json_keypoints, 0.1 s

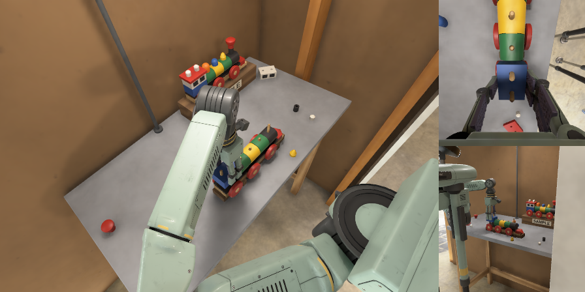R 546 13 111, 0 0 -100, -100 0 0, 49. Base. Camera 303 227 667, 46 -38 -81, -72 -69 -9
{"arm": {"points": [546.7, 12.5, 231.0, 581.1, 12.8, 110.9, 511.8, 12.5, 111.0]}, "base": [0.0, 0.0, 0.000]}

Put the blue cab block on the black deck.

{"arm": {"points": [546.4, 12.7, 210.0, 576.0, 12.8, 90.0, 517.0, 12.5, 90.0]}, "base": [-0.1, 0.2, 0.000]}
